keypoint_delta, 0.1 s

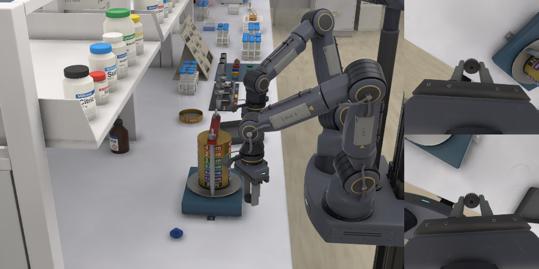R 176 813 1667, 0 100 1, -47 0 88, 35. L 131 812 1292, 1 100 0, -47 1 88, 34. Base. Camera 937, 0 43 90, 100 1 0

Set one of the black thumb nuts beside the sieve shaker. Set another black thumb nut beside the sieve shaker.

R500551501487501510513501486 L501552500511499489486500512 B500500500
